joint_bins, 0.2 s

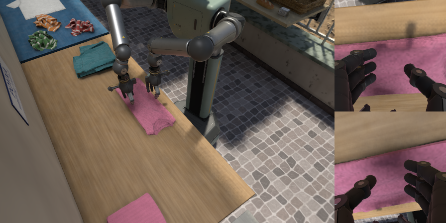R joints 109 9 -127 86 -56 26 -79, 554 -55 927, -8 3 -100, -41 -91 1, 44, tips 0 -32 145, 23 30 146, 0 30 147, -23 30 147. L joints 104 13 -112 114 -67 0 76, 431 15 926, 7 -2 -100, 41 91 1, 44, tips 0 31 145, 23 -30 147, 0 -30 147, -23 -30 147. Torso joints 757. Base. Camera 1088 705 1898, -47 -43 -77, -66 75 -1

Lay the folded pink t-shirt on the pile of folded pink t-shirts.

126 121 126 122 130 132 115 89 128 128 128 128 128 128 128 128 128 128 128 128 124 125 130 125 127 126 144 88 128 128 128 128 128 128 128 128 128 128 128 128 128 128 128 128
